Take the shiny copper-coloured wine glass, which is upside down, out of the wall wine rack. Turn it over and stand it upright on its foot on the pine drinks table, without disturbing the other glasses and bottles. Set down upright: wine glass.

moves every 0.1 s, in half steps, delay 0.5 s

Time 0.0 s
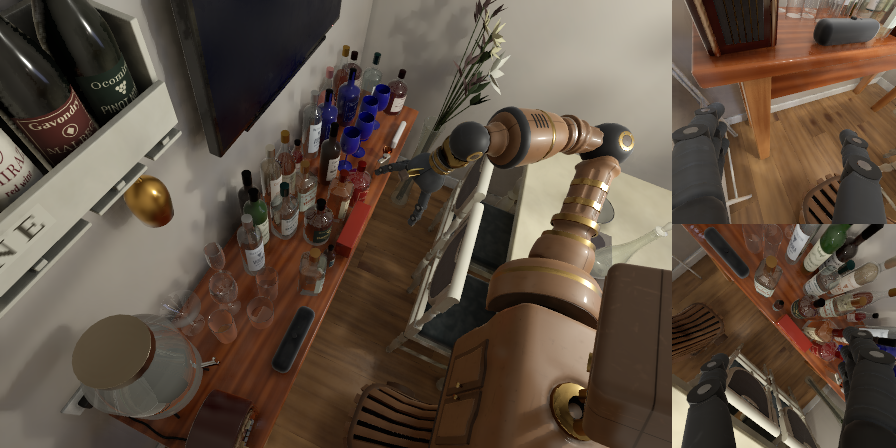C558 R562678381466594508454476585126t500425645i523574647m500574647r477574647e666629389 L523789228446551567576495564126t500576645i523426647m500426647r477426647e614718142

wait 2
R499500502502498501500
R496500503502496501500
R493498501504494502500
R490498502504490505500
R486498504506488506500
R485498508506486506500
R483498507509482505500
R478498507511480508500
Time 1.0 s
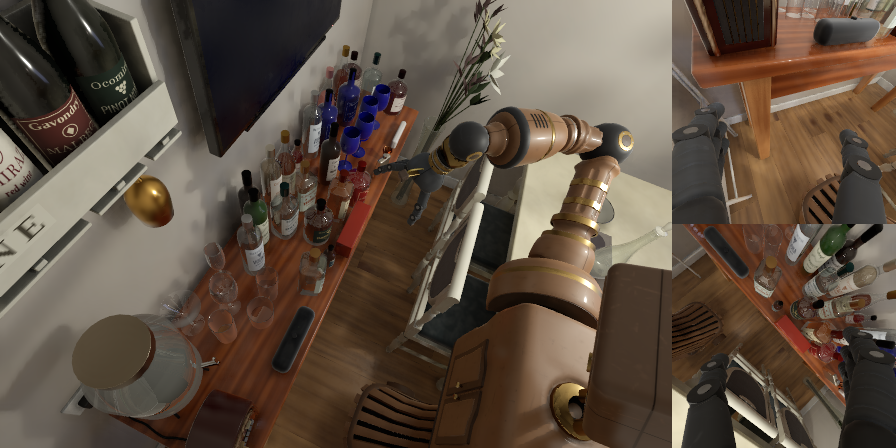C558 R561678382465593509452475584126t500425645i523574647m500574647r477574647e666629389 L523789228446551567576495564126t500576645i523426647m500426647r477426647e614718142

R477496508513478509500
R475496509516476508500
R472494510518474509500
R470492509518470509500
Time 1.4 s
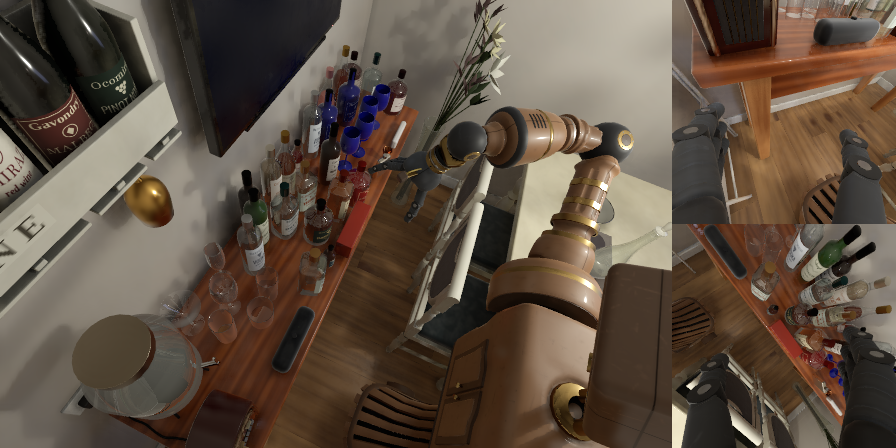C558 R558677383461592509445469577126t500425645i523574647m500574647r477574647e665629389 L523789228446551567576495564126t500576645i523426647m500426647r477426647e614718142

R470492509521468511500
R468492510523468512500
R467492512526466511500
R465490511528464511500
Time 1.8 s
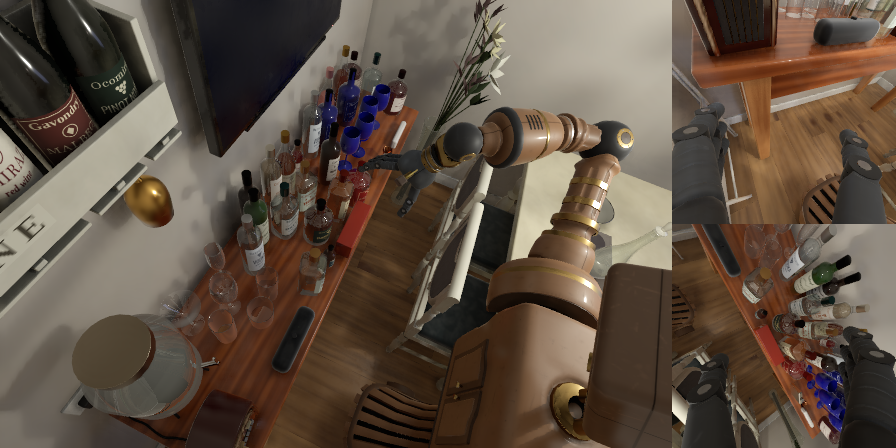C558 R552677385454588512435457562126t500425645i523574647m500574647r477574647e664627389 L523789228446551567576495564126t500576645i523426647m500426647r477426647e614718142

R464488508530462512500
R465488506534462513500
R465488506535460514500
R465486506538460513500
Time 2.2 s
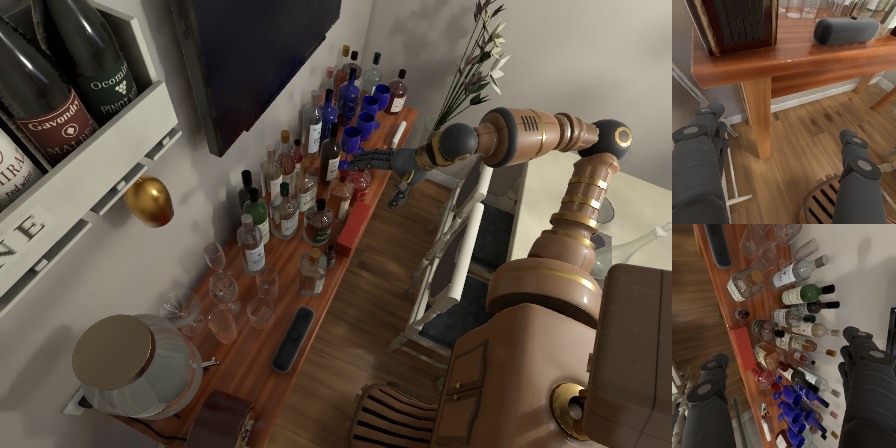C558 R545675387443581513426443536126t500425645i523574647m500574647r477574647e663627389 L523789228446551567576495564126t500576645i523426647m500426647r477426647e614718142

R463486505541460513500
R463484501543458514500
R465482497545458513500
R467484498547458514500
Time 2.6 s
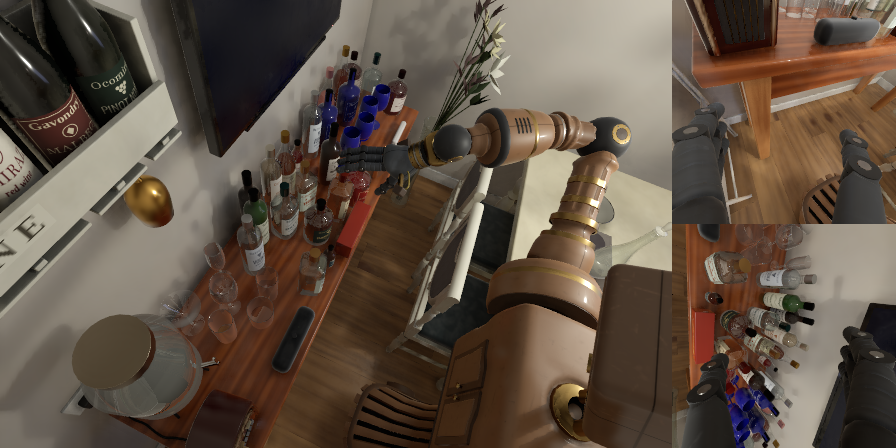C558 R537672389432572514427432498126t500425645i523574647m500574647r477574647e661625389 L523790227446551567576495564126t500576645i523426647m500426647r477426647e614718142

R470484497549458515500
R472484494551458516500
R472482494555460516500
R474480493560460516500
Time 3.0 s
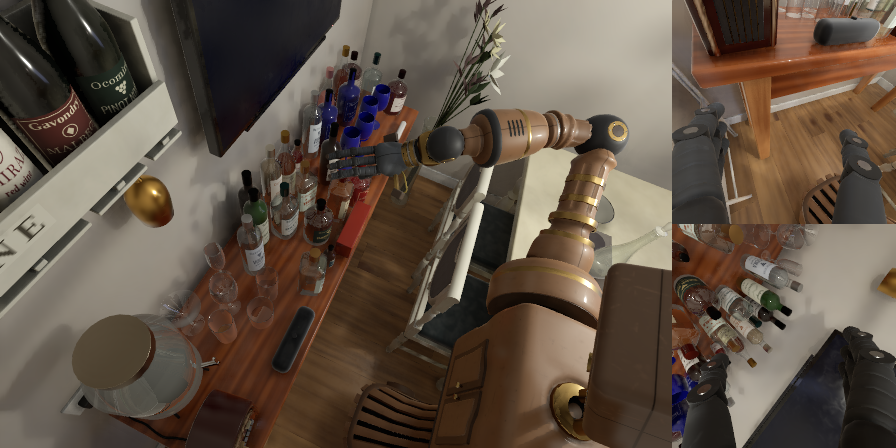C558 R528669390422561512441433454126t500425645i523574647m500574647r477574647e659624390 L523790228446551567576495564126t500576645i523426647m500426647r477426647e614718142

R475478491561462517500
R480478491563462518500
R483480493566462517500
R485480494568464516500
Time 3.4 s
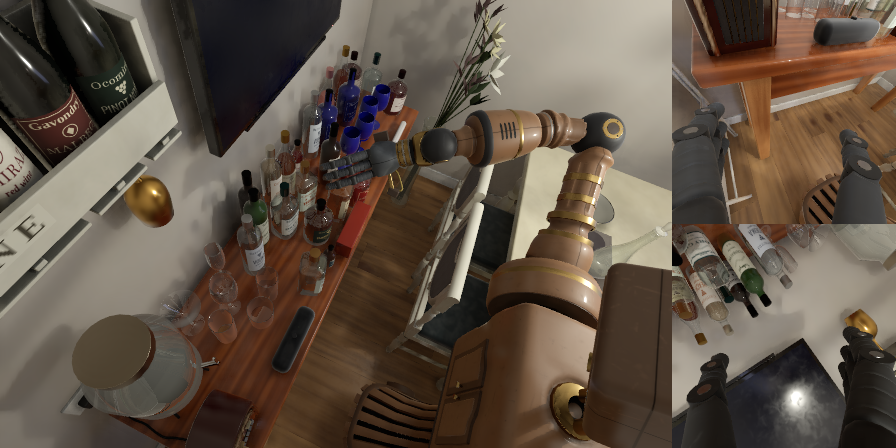C558 R521665389413548506469455416126t500425645i523574647m500574647r477574647e657624390 L523789228446551567576495564126t500576645i523426647m500426647r477426647e614718142

R487480491570466517500
R489482487570466517500
R491484486570468517500
R496488486570468517500
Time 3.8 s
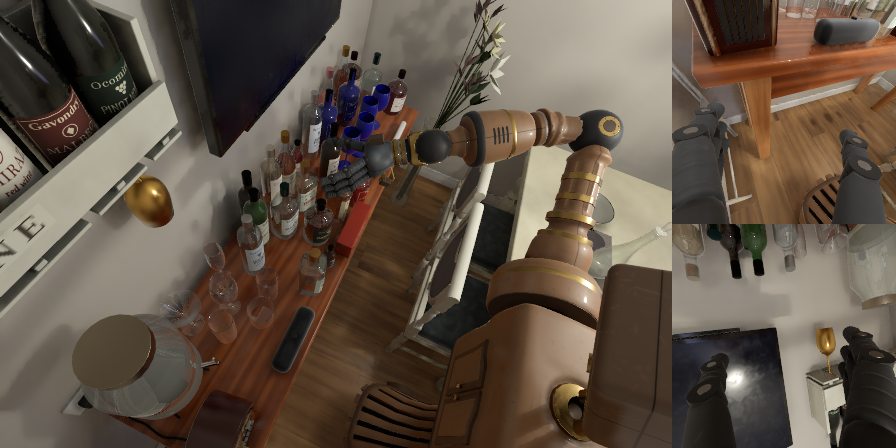C558 R516660387406535499501499400126t500425645i523574647m500574647r477574647e654622390 L523790228446551567576495564126t500576645i523426647m500426647r477426647e614718142

R497492485568468518500
R498496483566468517500
R500498484564470516500
R502500483561470517500
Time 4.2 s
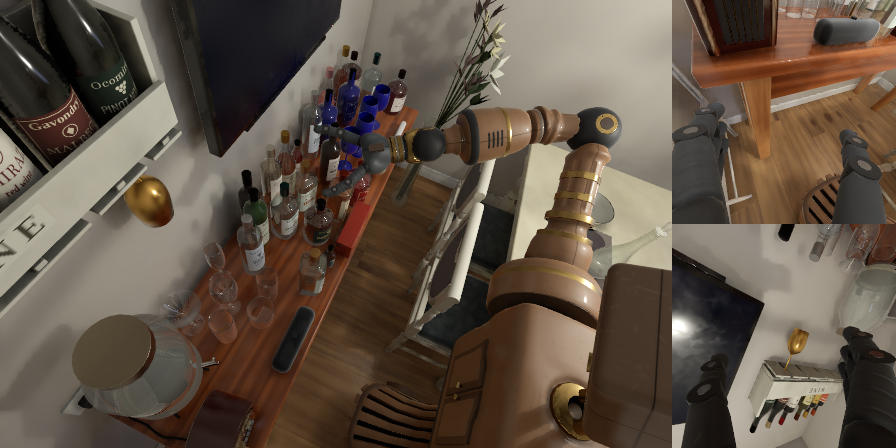C558 R513656384404526490523553418126t500425645i523574647m500574647r477574647e652621390 L523790228446551567576495564126t500576645i523426647m500426647r477426647e614718142

R504504480560470516500
R506508480557470517500
R507510483553472515500
R508510486550474513500
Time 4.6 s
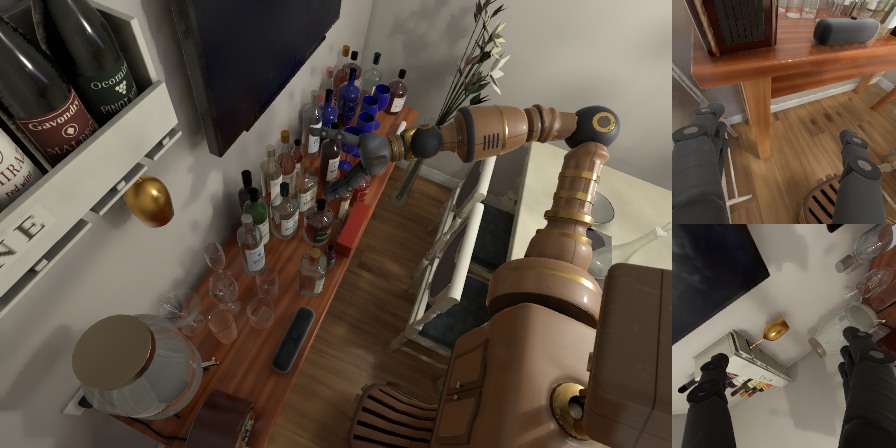C558 R512654381405522479528589463126t500425645i523574647m500574647r477574647e651620390 L523789228446551567576495564126t500576645i523426647m500426647r477426647e614718142

R509512487547474514500
R510514485544474515500
R509514487541474513500
R510514490537476511500
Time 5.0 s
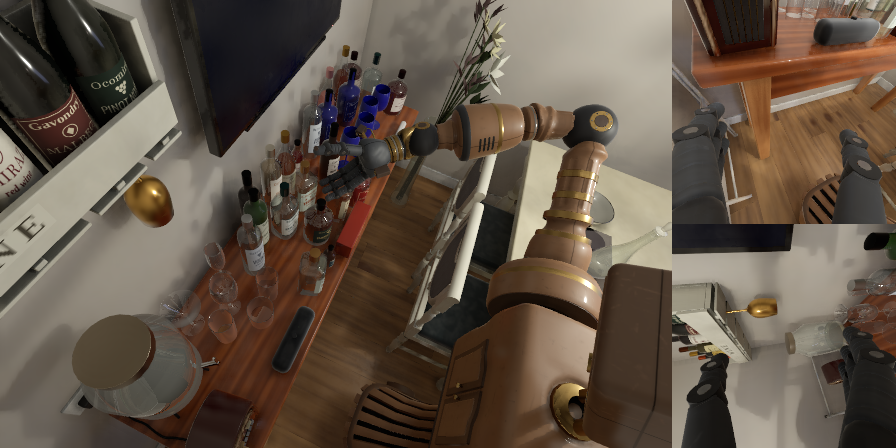C558 R513656376408522467519597513126t500425645i523574647m500574647r477574647e649620390 L523790228446551567576495564126t500576645i523426647m500426647r477426647e614718142

R510514490534478509500
R510514490531480510500
R511512492527482510500
R509512496523484508500
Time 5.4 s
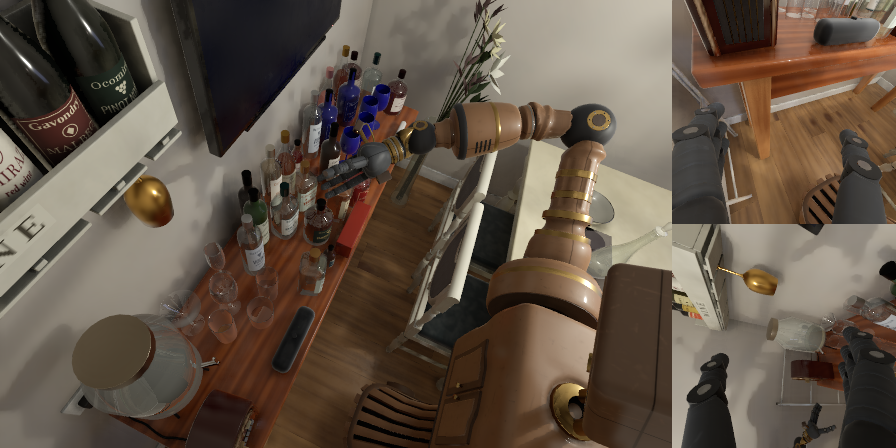C558 R515659373413526458503587549126t500425645i523574647m500574647r477574647e648619390 L523790228446551567576495564126t500576645i523426647m500426647r477426647e614718142

R508510498520486506500
R506508497518488505500
R505506496513490505500
R505504496510494503500
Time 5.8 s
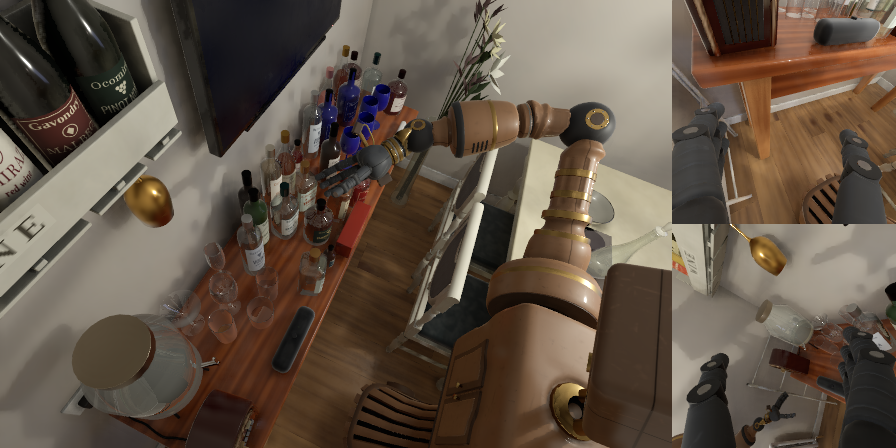C558 R517662370418531452486571569126t500425645i523574647m500574647r477574647e647618390 L523790228446551567576495564126t500576645i523426647m500426647r477426647e614718142

R504504497508496502500
hold
R502500501
hold
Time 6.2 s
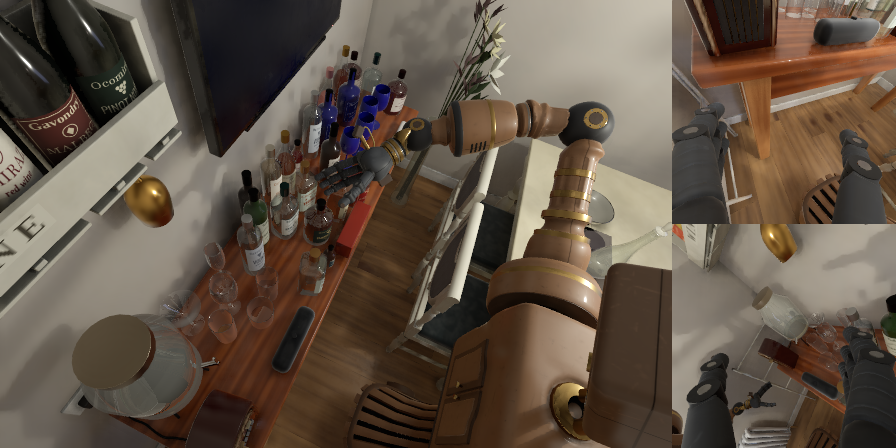C558 R519664370422535448476559577126t500425645i523574647m500574647r477574647e646618390 L523790228446551567576495564126t500576645i523426647m500426647r477426647e614718142

hold
hold
R507494504492504502500
R512490507481508506500
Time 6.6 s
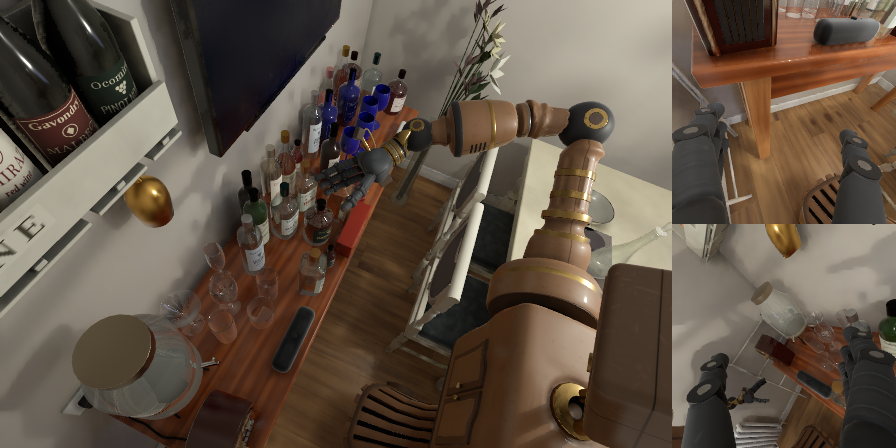C558 R520665369423536448473555579126t500425645i523574647m500574647r477574647e646618390 L523789228446551567576495564126t500576645i523426647m500426647r477426647e614718142

R515490510475508509500 L502498501
R516490513474508511500
R510490510474506511500
R504490505474502511500e516632520
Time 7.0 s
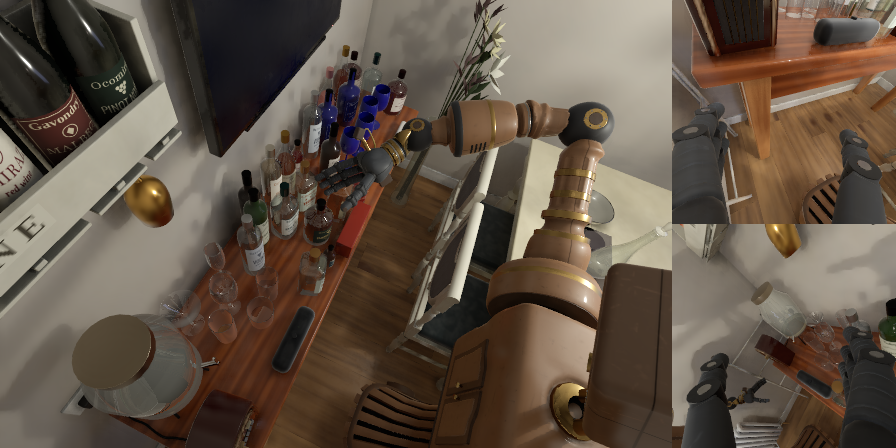C558 R520665369422536448473556578126t500425645i523574647m500574647r477574647e646618390 L523790228446551567576495564126t500576645i523426647m500426647r477426647e614718142

R501492503476502510500e501630514
R495490502476500510500e492632507
R493488501472498510500e483624502
R489488499472496510500
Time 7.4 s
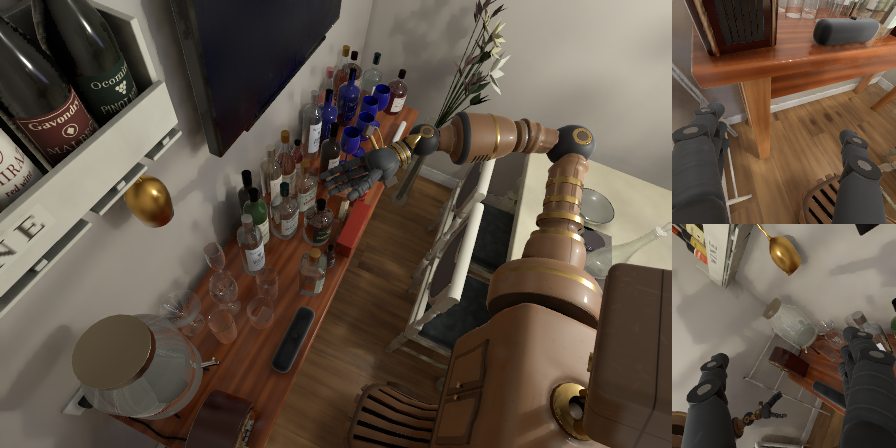C558 R523662372417520448473568568126t500425645i523574647m500574647r477574647e655640397 L523789228446551567576495564126t500576645i523426647m500426647r477426647e614718142

R486490497475496509500
R480488494474496506500
R472484492473492504500
R466478491472490501500
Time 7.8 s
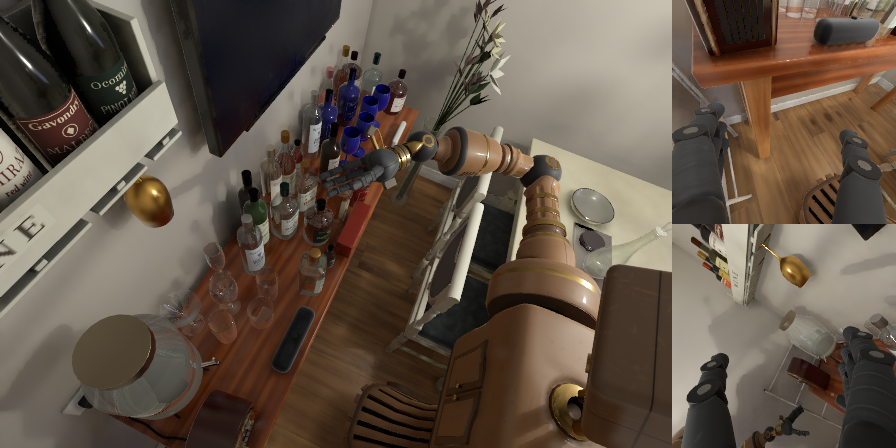C558 R522660372416503446468578554126t500425645i523574647m500574647r477574647e657669401 L523789227446551567576495564126t500576645i523426647m500426647r477426647e613718142

R456476490472488494500
R448476488470486488500
R442476485469488486500
R441478482469488486500
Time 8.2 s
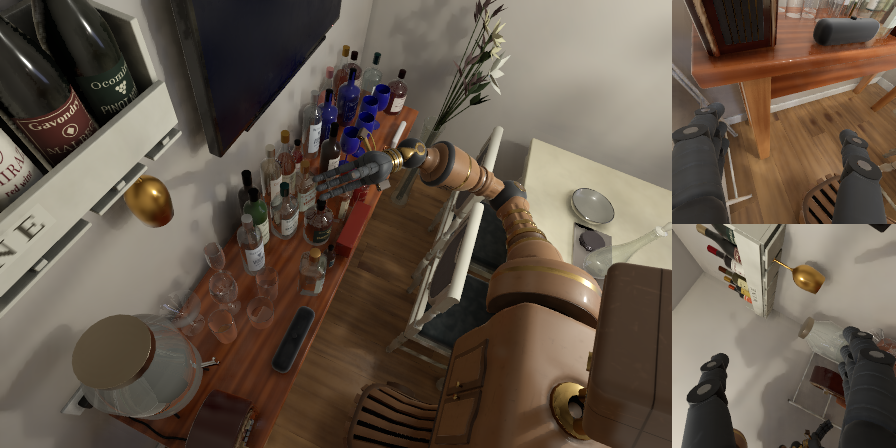C558 R519657372418486444461585536126t500425645i523574647m500574647r477574647e648694398 L523789228446551567576495564126t500576645i523426647m500426647r477426647e614718142

R442480481469490486500
R445482480469492486500
R446486478466492487500
R446490478464494490500
